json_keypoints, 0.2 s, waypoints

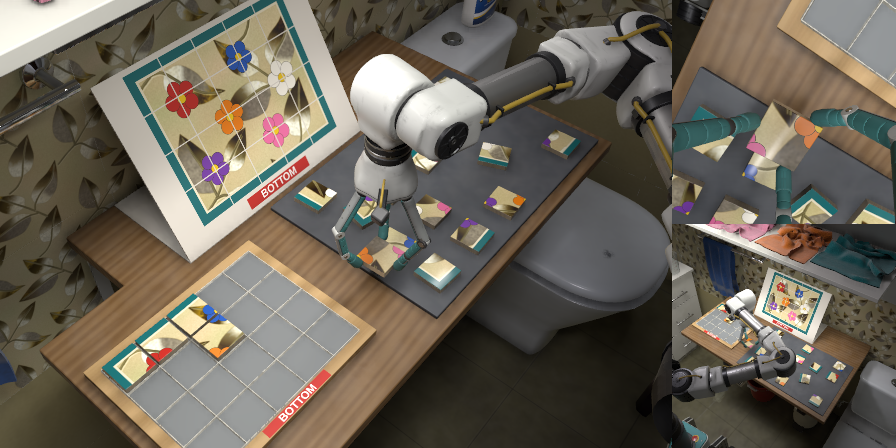R 508 -204 65, 0 -1 -100, 100 -9 0, 54, tips 0 -31 199, 30 17 200, -31 18 199. Base. Camera 204 388 859, 36 -56 -74, -84 -55 1
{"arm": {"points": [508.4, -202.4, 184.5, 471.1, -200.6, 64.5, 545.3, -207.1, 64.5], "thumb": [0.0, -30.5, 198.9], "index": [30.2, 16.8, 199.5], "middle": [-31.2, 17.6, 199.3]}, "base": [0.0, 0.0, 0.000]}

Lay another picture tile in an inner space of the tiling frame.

{"arm": {"points": [530.7, -127.3, 184.7, 501.4, -125.1, 64.6, 560.8, -131.0, 64.9], "thumb": [0.0, -27.8, 198.3], "index": [24.7, 14.1, 198.5], "middle": [-25.9, 15.0, 198.4]}}
